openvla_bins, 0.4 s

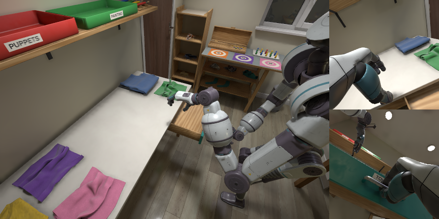R 393 97 1295, -91 -20 36, -7 -78 -63, 0, tips 21 50 152, 31 60 153, 7 57 152. L 88 -24 992, -19 50 84, 87 49 -9, 70, tips 21 -13 153, 30 -103 155, 6 -103 154. Base. Camera 1649, 4 -73 -68

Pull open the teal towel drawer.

135 130 126 128 128 128 0 128 128 128 128 128 128 128 128 128 128 128 128 128 128 128 149 128 128 128 128 128 128 128 128 128 128 128 128
